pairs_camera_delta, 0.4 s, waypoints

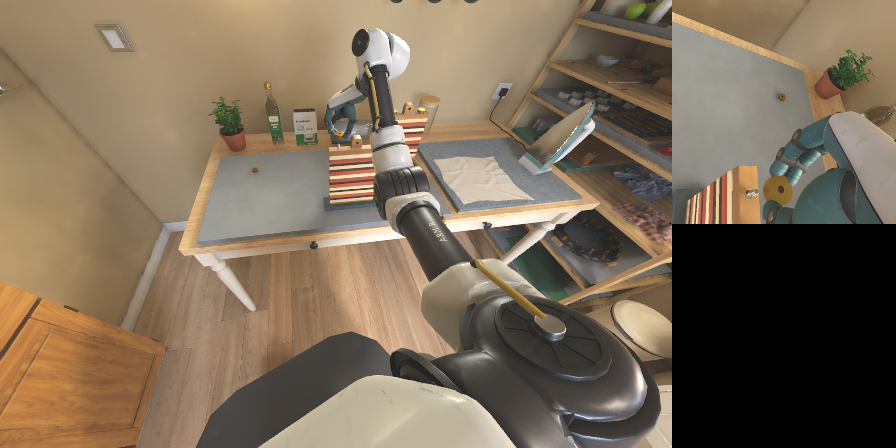R 13 -270 666, -1 63 78, -93 -29 22, 19, tips 15 30 124, 23 65 125, 6 65 125, -10 43 56, -22 42 51. Base. Head -29 49. Camera 666, 2 -63 -78

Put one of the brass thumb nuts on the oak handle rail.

position x=-4 y=+18 z=+6 rotation rx=-0.4 ry=+0.5 rz=+0.7 grip=-15 thumb thumb_x=+1 thumb_y=+12 thumb_z=-4 index index_x=-1 index_y=-4 index_z=-1 middle middle_x=+0 middle_y=-6 middle_z=-2 ring ring_x=+0 ring_y=+0 ring_z=+0 little little_x=+0 little_y=+0 little_z=+0 | base forward=+0 left=+0 turn_left=+0.0
